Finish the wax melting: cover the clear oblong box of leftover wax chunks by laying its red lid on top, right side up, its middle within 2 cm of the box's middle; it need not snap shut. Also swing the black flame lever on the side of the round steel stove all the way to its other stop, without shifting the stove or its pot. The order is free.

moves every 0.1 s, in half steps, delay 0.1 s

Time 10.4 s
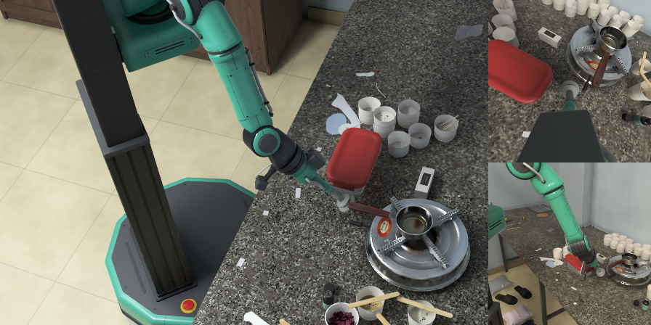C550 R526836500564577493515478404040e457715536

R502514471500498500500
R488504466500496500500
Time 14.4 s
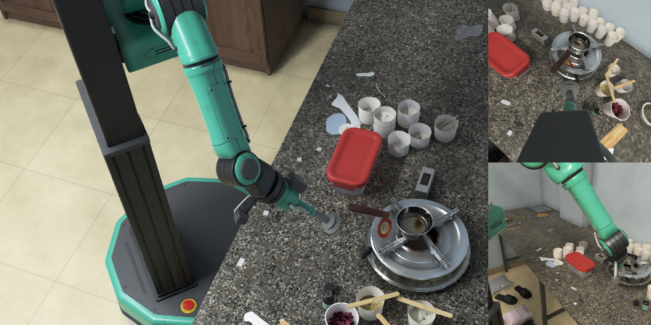C550 R516818475564577505532479408040e450707520

hold
hold
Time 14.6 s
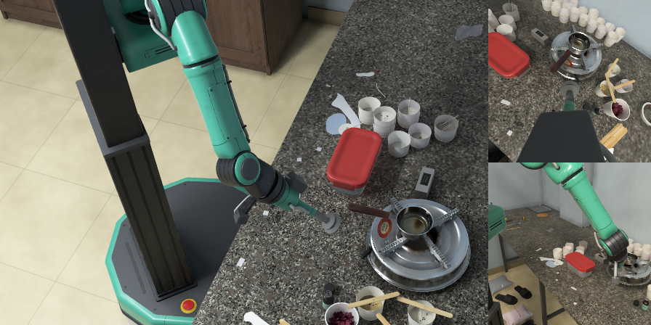C550 R516818475564577505532479408040e450707520

hold
hold
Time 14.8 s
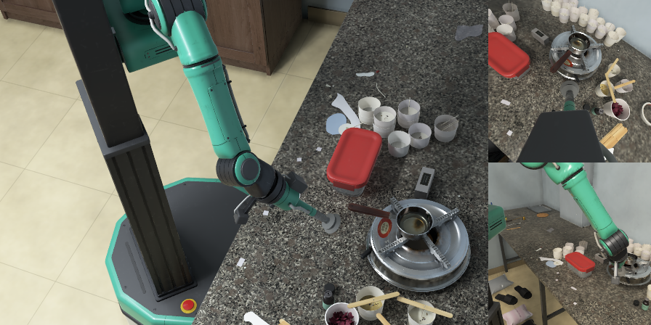C550 R516818475564577505532479408040e450707520

done
